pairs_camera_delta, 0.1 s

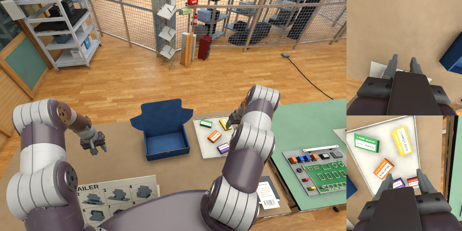R 362 63 971, -2 51 86, 99 -9 7, 66. L -376 178 831, 1 64 77, 95 -25 20, 36. Base. Camera 910, 0 -64 -77

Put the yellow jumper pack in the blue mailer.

R: position x=+0 y=+0 z=+1 | L: position x=+0 y=+0 z=+1 | base forward=-4 left=-50 turn_left=+4.7
